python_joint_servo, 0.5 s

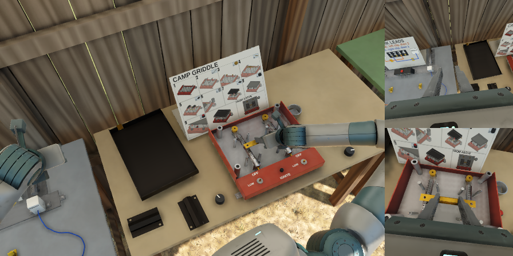R joints 105 72 -121 129 -132 58 72, 585 -388 110, 59 0 -81, 0 -100 0, 55. L joints 150 58 -113 115 -80 83 54, 566 338 487, 58 0 -82, 1 -100 0, 38. Torso joints 735. Base. Camera -3 124 1239, 54 -19 -82, -40 -92 -5
right.servo_j([1.840, 1.261, -2.115, 2.258, -2.312, 1.017, 1.249])
right.gripper.move(0.055)
left.servo_j([2.611, 1.015, -1.976, 2.007, -1.390, 1.448, 0.940])
left.gripper.move(0.038)
torso.move(0.735)
base.move(0.000, 0.000, 0.000)

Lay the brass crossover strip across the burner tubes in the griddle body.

right.servo_j([1.821, 1.266, -2.115, 2.263, -2.345, 1.010, 1.265])
right.gripper.move(0.052)
